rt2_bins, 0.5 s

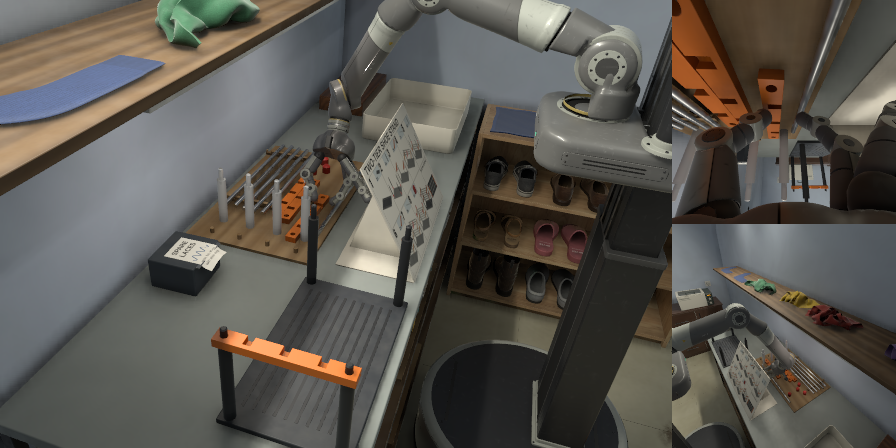R 647 -1 51, -1 56 -83, -100 4 3, 32, tips 0 -29 176, 30 125 157, 0 27 178, -30 125 157. Base. Camera 262 1267 820, 22 -81 -54, -95 -30 5

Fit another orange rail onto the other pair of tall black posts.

0 135 154 129 128 128 125 205 128 129 128 128 127 128 128 127 128 128 127 128 128 128 128
